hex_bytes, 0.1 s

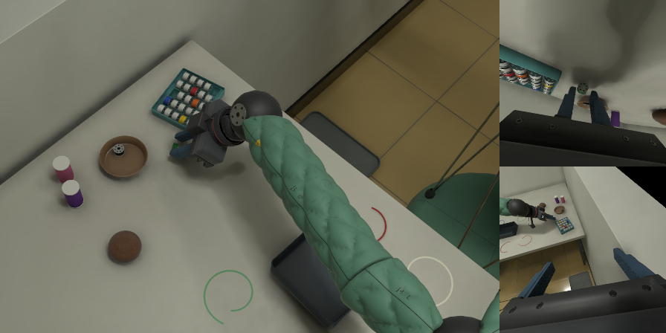R 185 826 1126, -62 64 -45, -64 -8 77, 110. L -71 1105 675, -64 75 17, -21 5 -98, 27. Camera 1135, 5 87 50, 100 -5 0

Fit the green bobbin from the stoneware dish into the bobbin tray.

8008007FF8008008000007E48077E7818882761C24
